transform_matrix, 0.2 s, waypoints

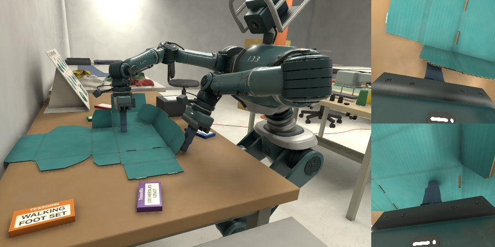R 567 -37 15, -1 17 -98, 6 -98 -17, 0. L 402 172 17, 41 4 -91, 7 -100 -1, 0. Base. Camera 619 817 319, -31 -90 -31, -95 31 4
right matrix: 0.998 0.063 -0.011 0.567 0.064 -0.983 0.173 -0.037 0.000 -0.173 -0.985 0.015; gripper: 0.000
left matrix: 0.908 0.068 0.414 0.402 0.058 -0.998 0.037 0.172 0.416 -0.009 -0.909 0.017; gripper: 0.000
base: 0.000 0.000 0.000

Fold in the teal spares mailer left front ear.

right matrix: 0.998 0.063 -0.019 0.567 0.066 -0.984 0.168 -0.037 -0.009 -0.169 -0.986 -0.003
left matrix: 0.923 0.054 0.382 0.426 0.047 -0.998 0.028 0.180 0.383 -0.008 -0.924 0.026
base: 0.001 0.001 0.001
